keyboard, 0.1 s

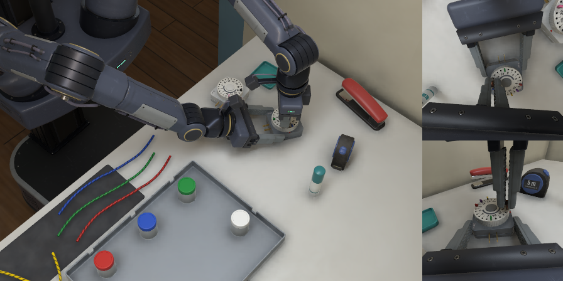R 154 1143 838, 90 36 24, 26 0 -97, 74. L 175 1098 817, 0 100 0, 3 0 100, 5. Camera 1966, 0 82 57, 100 0 0

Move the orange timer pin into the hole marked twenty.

R> x10 L> f1 x5
